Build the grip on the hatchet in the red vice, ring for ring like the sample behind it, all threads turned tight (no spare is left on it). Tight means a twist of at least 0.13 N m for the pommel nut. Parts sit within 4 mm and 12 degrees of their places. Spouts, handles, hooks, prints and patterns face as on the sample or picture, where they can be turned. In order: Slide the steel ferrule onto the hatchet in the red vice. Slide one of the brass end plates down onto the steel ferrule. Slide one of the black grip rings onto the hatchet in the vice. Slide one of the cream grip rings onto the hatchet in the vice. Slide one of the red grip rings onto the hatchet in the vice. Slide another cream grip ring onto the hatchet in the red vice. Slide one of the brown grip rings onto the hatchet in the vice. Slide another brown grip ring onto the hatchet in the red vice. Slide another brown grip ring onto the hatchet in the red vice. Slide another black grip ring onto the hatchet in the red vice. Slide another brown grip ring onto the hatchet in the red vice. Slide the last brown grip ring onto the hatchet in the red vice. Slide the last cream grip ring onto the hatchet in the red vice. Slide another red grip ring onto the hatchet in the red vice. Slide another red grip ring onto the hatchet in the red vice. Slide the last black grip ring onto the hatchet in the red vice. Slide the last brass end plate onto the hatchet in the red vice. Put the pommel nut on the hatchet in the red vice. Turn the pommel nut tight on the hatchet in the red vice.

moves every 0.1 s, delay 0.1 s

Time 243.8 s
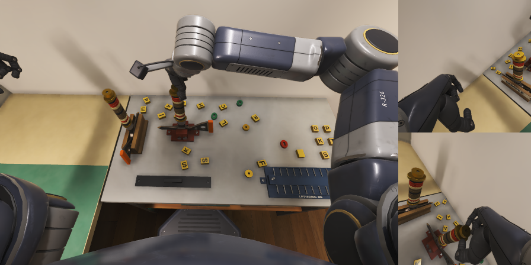C560 R486596339501600500452501588020t517522607i517571608m507544569r490542560l478541555e575551313 L380581330509600498480500402026t516481607i516425608m506456574r490460566l479461559e379579247 E501560

R500499501500455501500r500498504
R500499500500455501500m500500502r500500502
R500499500500455501500r500500502l500500502
R500499500501454501500r500500502
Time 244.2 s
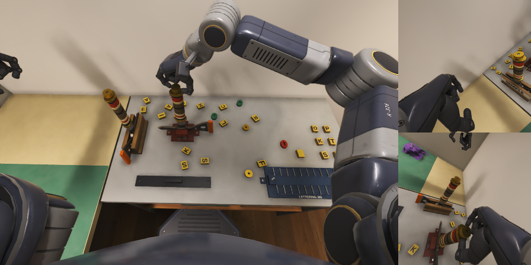C560 R486596340501600499407501538020t517522607i517571608m507543574r490540564l478540557e583560311 L380582330509600499480500402026t516481607i516425608m506456574r490460566l479461559e379579247 E501560

R500500499501452501500r500500502e477511507
R500500498500451500500l501499501
R500499498500451500500
R499500498500451500500e455487509
